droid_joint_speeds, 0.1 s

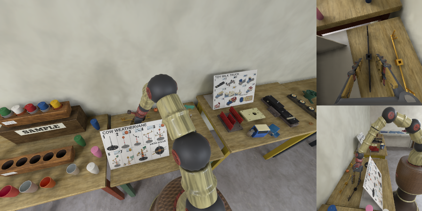R joints -5 39 20 91 52 29 68, 671 165 842, 14 40 -91, 94 -33 0, 43. Torso joints 247. Base. Camera 55 167 1737, 63 -23 -74, -33 -94 0

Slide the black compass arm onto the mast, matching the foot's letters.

[-0.07, 0.13, 0.02, -0.11, 0.03, -0.04, -0.01, 0.67, 0.000, 0.000, 0.000, 0.00]
